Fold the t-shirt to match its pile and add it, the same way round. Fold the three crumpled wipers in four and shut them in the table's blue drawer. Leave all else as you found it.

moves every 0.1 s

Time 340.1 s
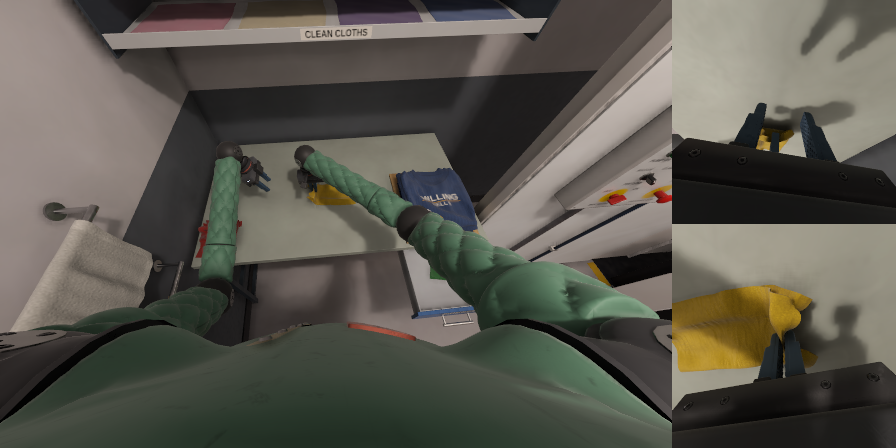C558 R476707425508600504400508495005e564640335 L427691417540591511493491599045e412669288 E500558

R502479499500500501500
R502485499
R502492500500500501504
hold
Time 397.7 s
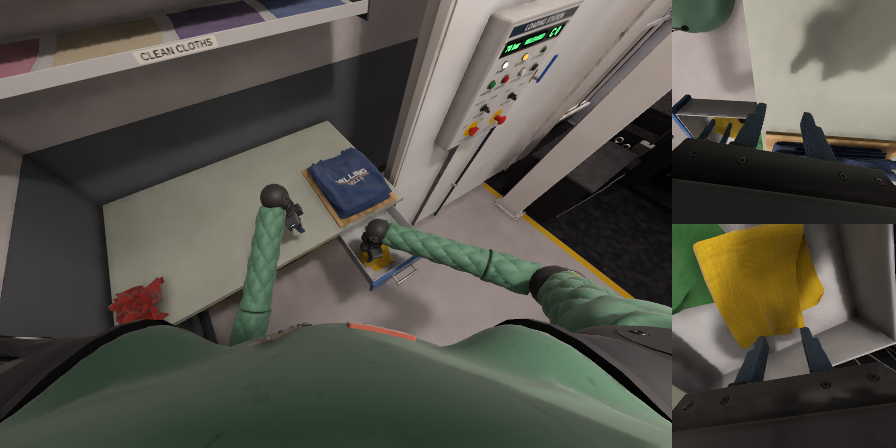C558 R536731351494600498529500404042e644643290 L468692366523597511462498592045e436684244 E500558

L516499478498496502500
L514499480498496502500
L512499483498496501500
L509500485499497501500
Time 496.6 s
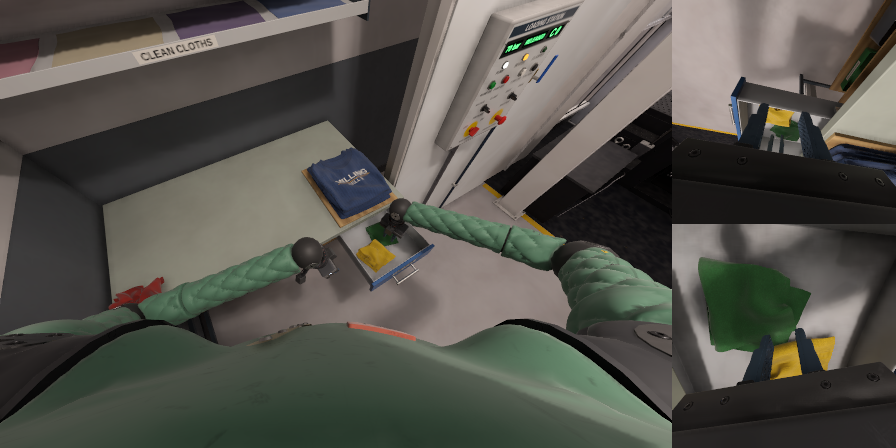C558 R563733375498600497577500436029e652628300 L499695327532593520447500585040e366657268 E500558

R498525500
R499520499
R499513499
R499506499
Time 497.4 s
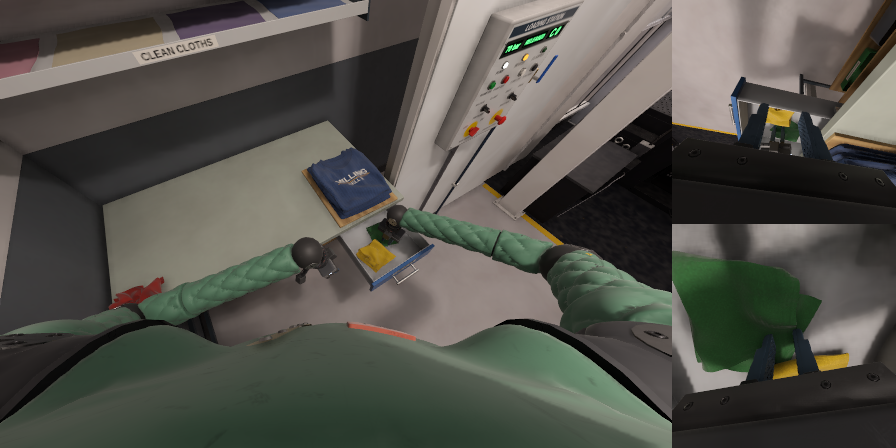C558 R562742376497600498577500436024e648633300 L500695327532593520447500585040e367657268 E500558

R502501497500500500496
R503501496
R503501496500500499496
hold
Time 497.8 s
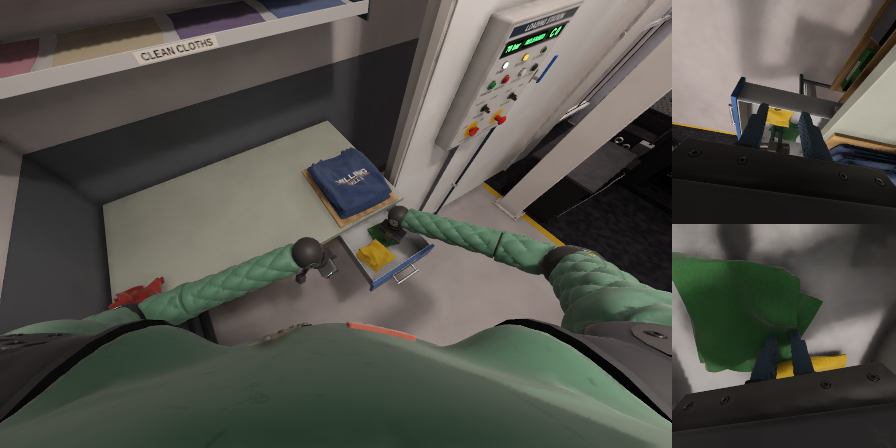C558 R563742375498600498577501436017e649632299 L500695327532593520447500585040e367657268 E500558

R502501497499500500495
R502501496499500500500
R503501496500500500493
R503501496500500499493
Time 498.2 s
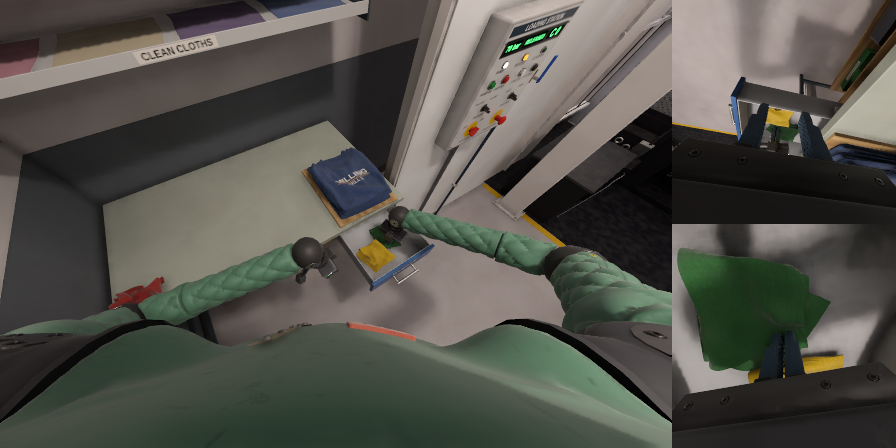C558 R564742374497600498577501436003e650632299 L500695327532593520447500585040e367657268 E500558

R503501496500500499495
hold
hold
hold
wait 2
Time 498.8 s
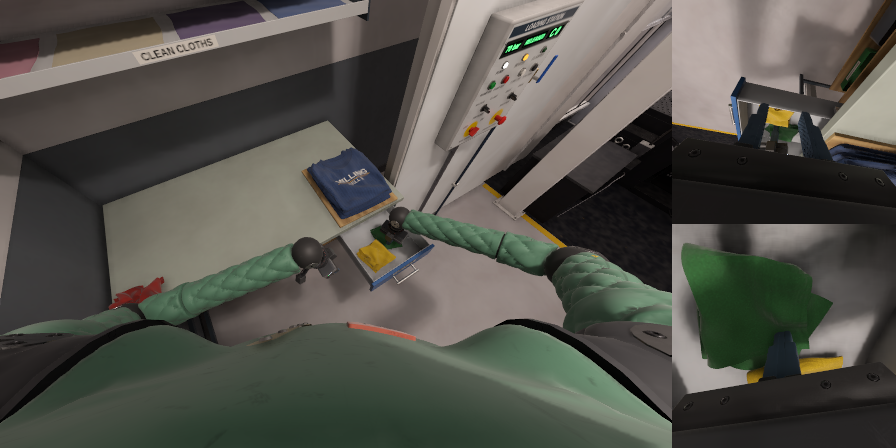C558 R565742374498600498577500436000e650632299 L500695327532593520447500585040e367657268 E500558

R501496499499504500500
R503491500499508500500
R504483501500512500500
R504477502500514500500
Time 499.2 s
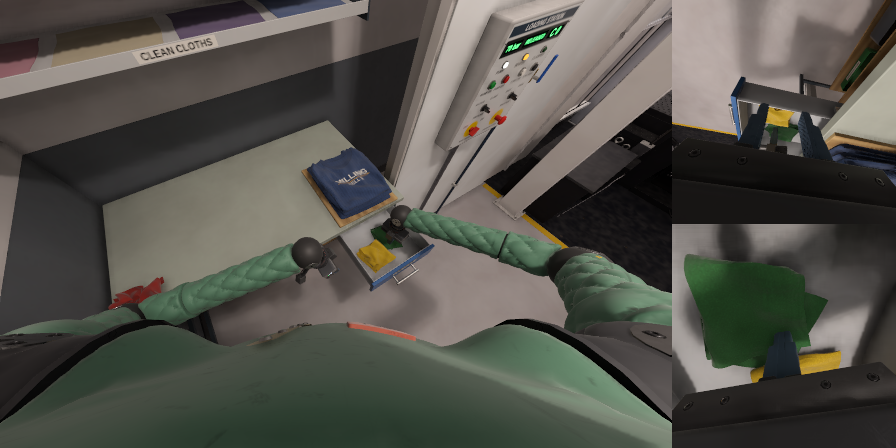C558 R566739374498600498570500429000e652631297 L500695327532593520447500585040e367656267 E500558

R504475502500514500500
R504475502500514500500e507492501
R504480502500512500500
R503485502500510500500
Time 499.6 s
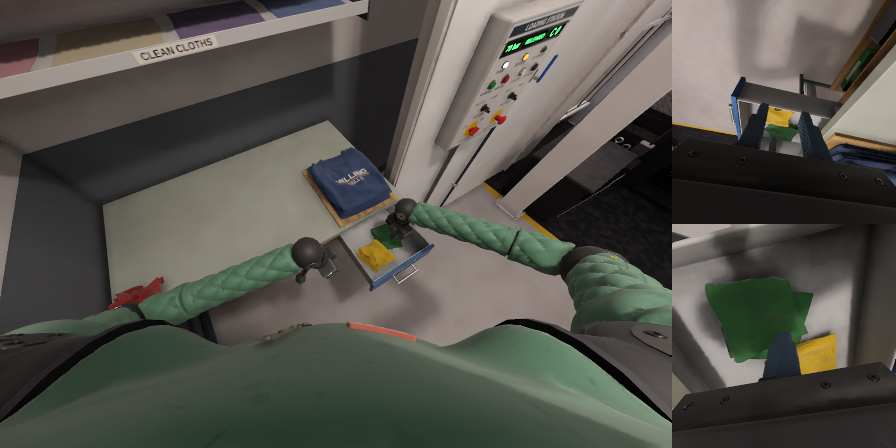C558 R568730375497600498555500416000e656627296 L499695327532593520447500585040e366656268 E500558

R501492500500506500500
hold
hold
hold
R497502498501496500511
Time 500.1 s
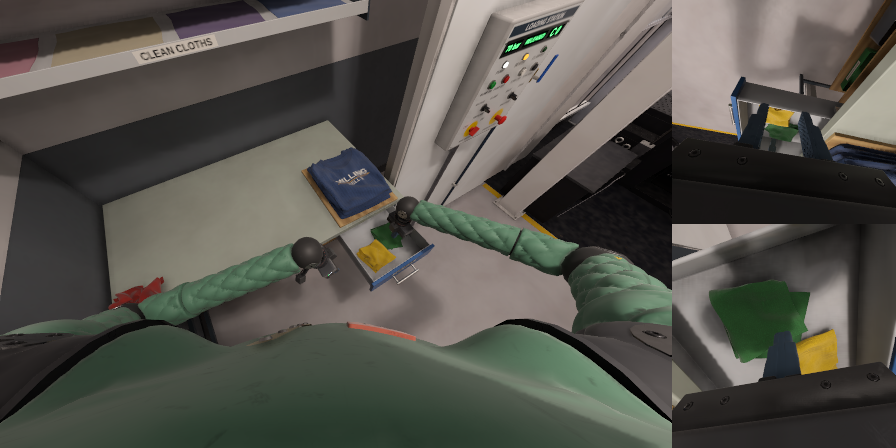C558 R568728375497600498550500414000e656627296 L499695327532593520447500585040e366656268 E500558

R496507496501492501523
R494512494502488501500
R494516492502487501534
R493518493502488501500
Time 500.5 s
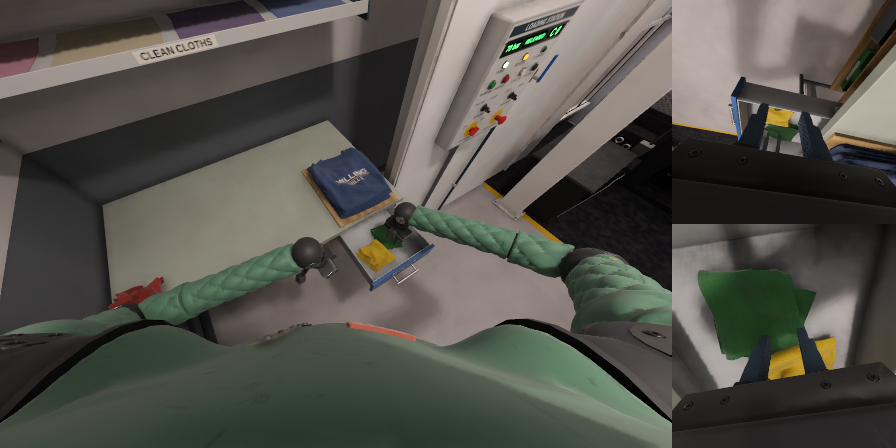C558 R566734373496600500564503423034e655628296 L499695327532593520447500585040e366656268 E500558

R495517495501490501500
R497516496501494501500
R499514498
R499511499
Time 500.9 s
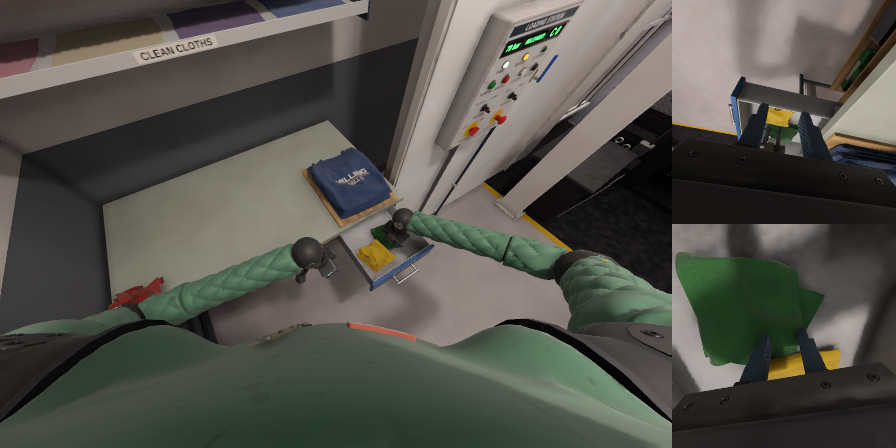C558 R565741372494600501569505428034e653631295 L500695327532593520447500585040e366656268 E500558

R499508499
hold
R500502499500500500496
hold
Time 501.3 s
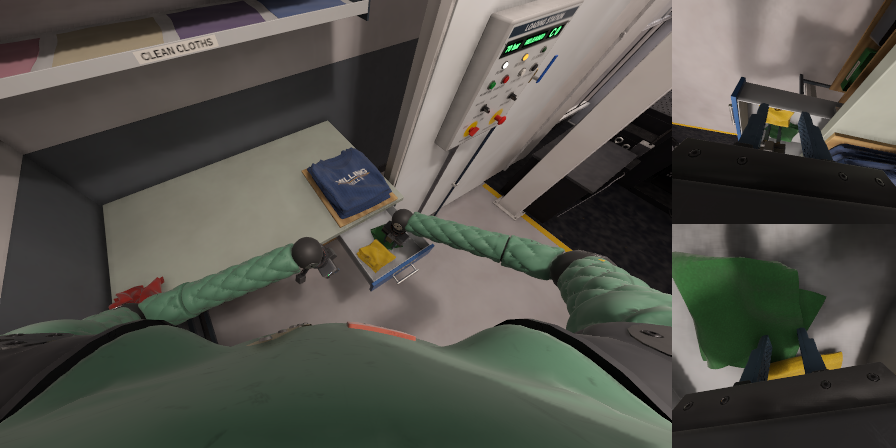C558 R565742372495600501569504428034e653631296 L500695327532593520447500585040e367657268 E500558

hold
hold
R499502499500500500496
hold
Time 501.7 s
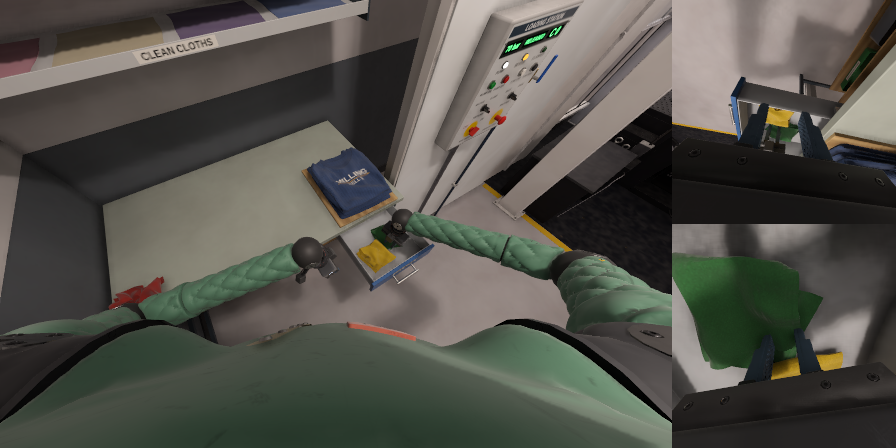C558 R565742372495600500570504428027e652631296 L500695327532593520447500585040e367657268 E500558

R499502499500500500496
hold
R500502499500500500496
hold
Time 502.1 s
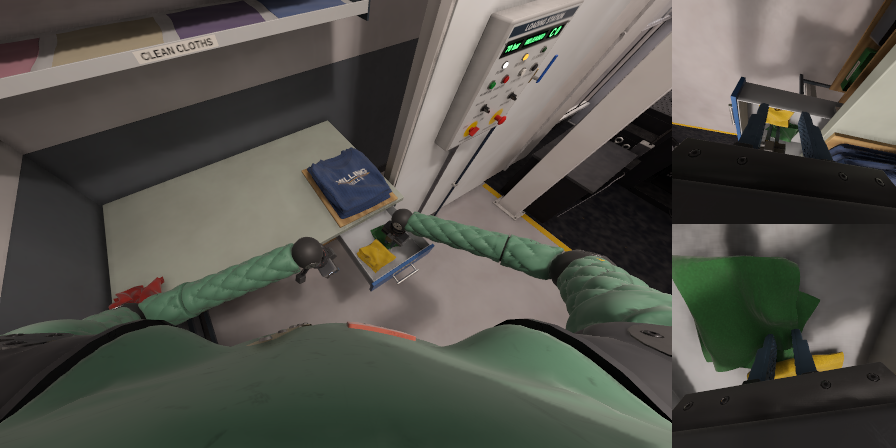C558 R565742373495600500570504428021e652632296 L500695327532593520447500585040e367657268 E500558

R500502499500500501495
hold
R500502498500500500496
hold
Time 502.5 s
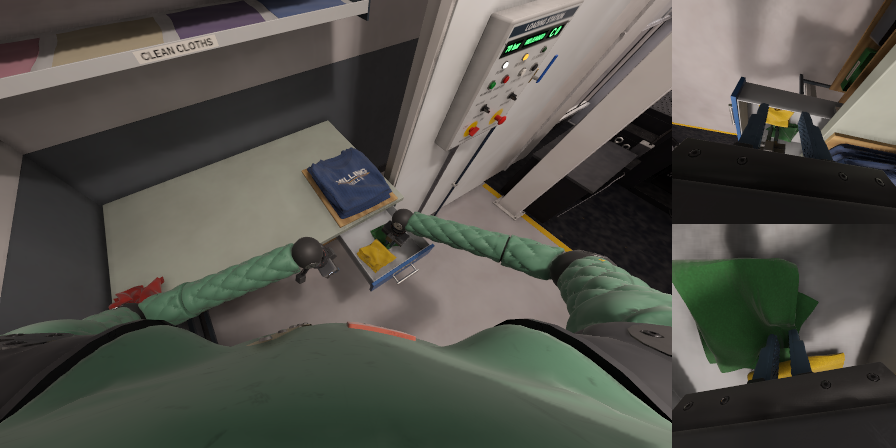C558 R565742373495600501570504428014e653631296 L500695327532593520447500585040e367657268 E500558

R499502499500500500493
R499502499500500500493
hold
hold
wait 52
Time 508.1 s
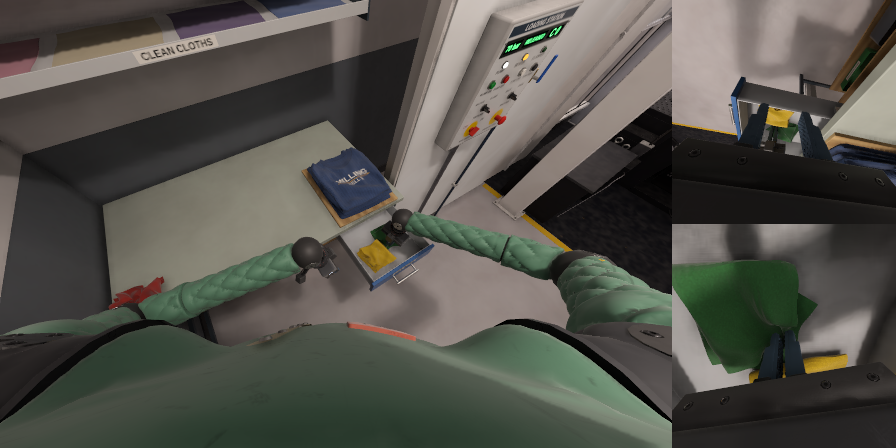C558 R565742373494600501570504428005e652631296 L500695327532593520447500585040e367657268 E500558

R501499499500504500500
R502495500500509499500
R503488501499513499495
R504481502499515499500
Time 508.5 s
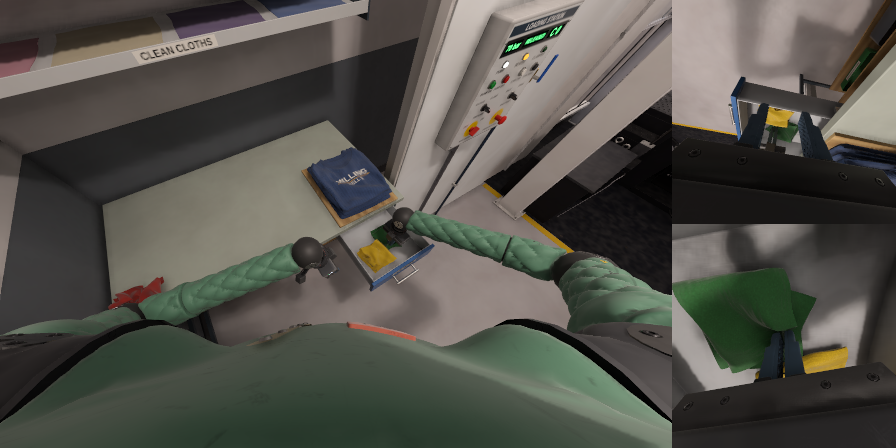C558 R566739373495600500559503419004e653631295 L500695327532593520447500585040e367656268 E500558

R506476502499517499500
R506475503499518499500
R505476503499517499500
R504479503499516500500
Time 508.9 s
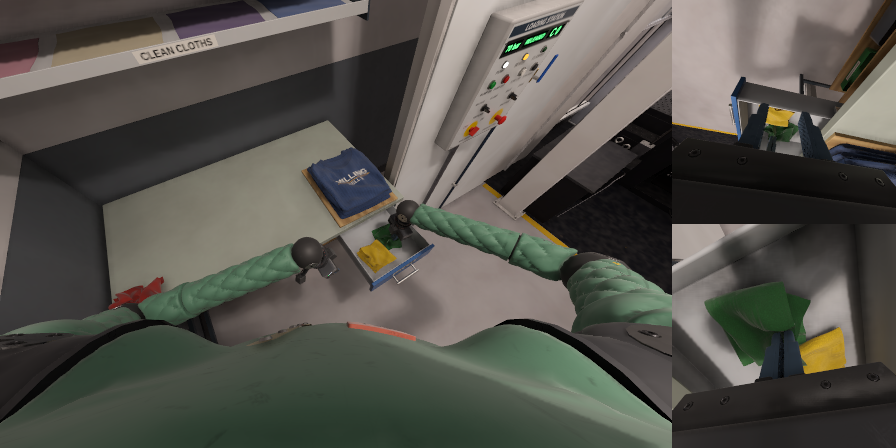C558 R569730375497600500537501407003e656629293 L499695327532593520447500585040e366656268 E500558

R503483501499514500500
R502488501499511500500
R501493500499507499500
hold
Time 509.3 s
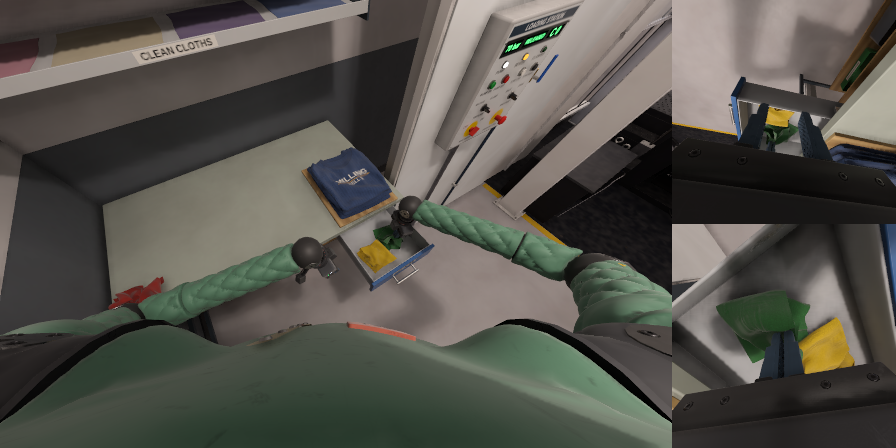C558 R570726375497600499525500403003e657628292 L499695327532593520447500585040e366656268 E500558

hold
hold
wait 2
R500499499500504500500 L500499499
R500498500500509500500 L501499500500500500497
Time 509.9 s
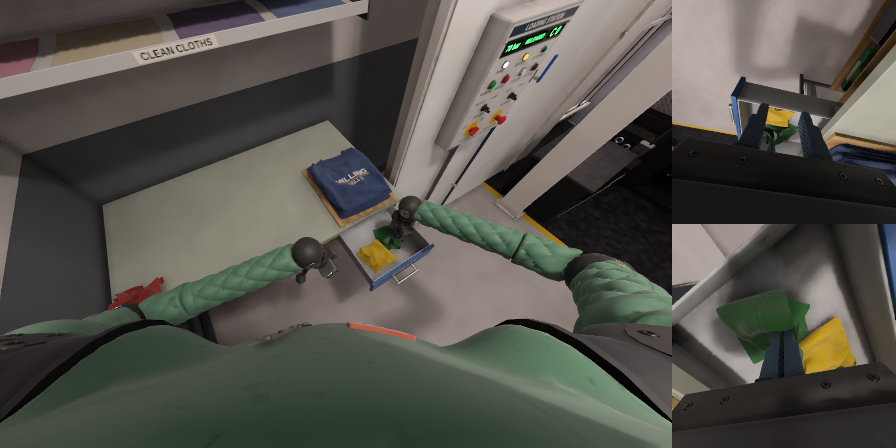C558 R570726375497600499521500402003e657629292 L500695327532593520447500585040e367657268 E500558

R501498500500511500500 L502500501500500501500
R502497500500512500500 L503501501499500501500
R503497500500513500500 L505501502499500501500
R503496501500515500500 L507501503
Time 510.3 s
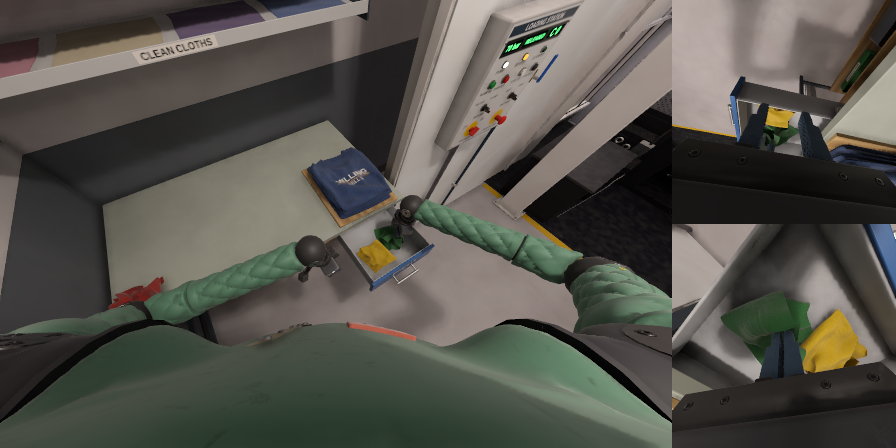C558 R571725376497600500505500400003e657630291 L501695328530593519447500585040e369658269 E500558

R503496500500516500500 L508501503500500501500
R504496501501517500500 L508502504
R505495502501517500500 L508503505499500501494
R505495501500517500500 L509503505499500501492
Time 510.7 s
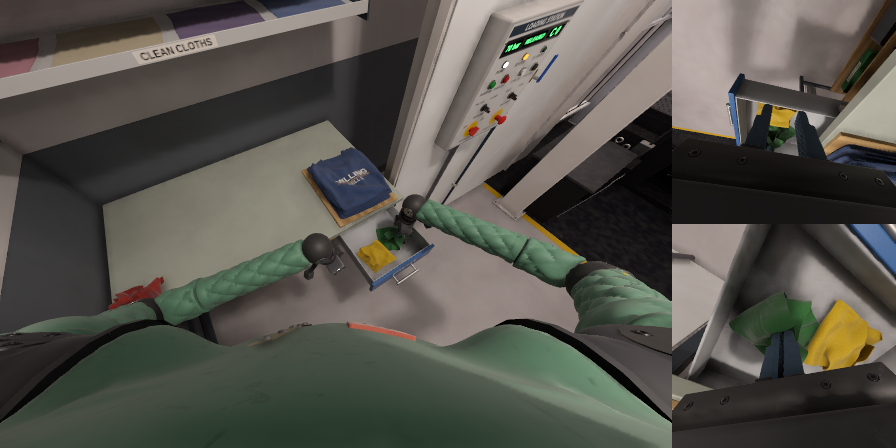C558 R573724376496600501478500402003e657631288 L505697330529594518447500585028e373660272 E500558

R505495501500519500500 L511503505499500501500
R505496501500519499500 L511503505
R505495502500519499500 L511503505500500501500
R505495502500519500500 L510504506499500502497
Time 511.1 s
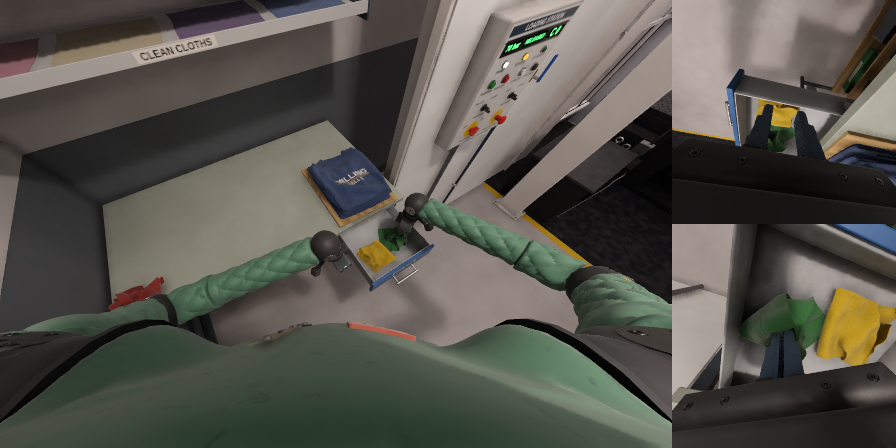C558 R575723377497600502456500410003e657632286 L509698332528595517447500585029e379662275 E500558

R505495502500520500500 L511504506
R506496502500520500500 L512503506499500501500
R506496502500519500500e498502499 L512504506
R505496501501519500500 L512503506500500501496
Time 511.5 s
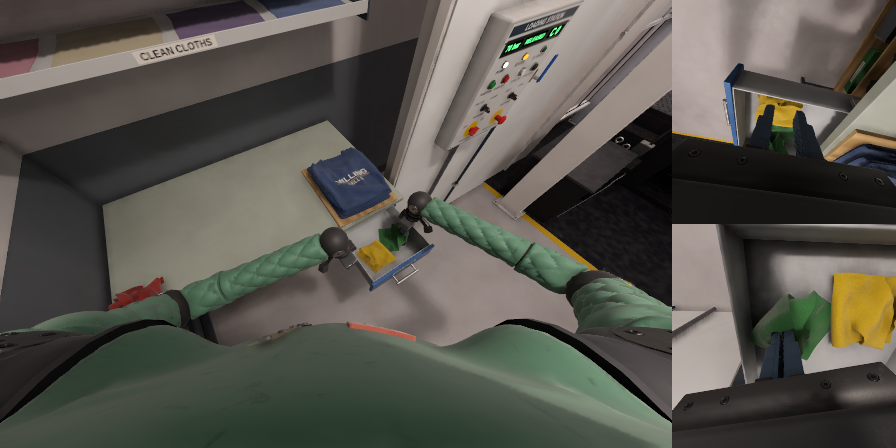C558 R578722378497600502432500427003e657633283 L515701335526595516447501585026e385664278 E500558

R505495501501519500500 L511504505500500502500
R505496501500519500500 L511504505
R505496502500518500500 L510503505499500501500
R504497501500518500500 L509503505499500501497
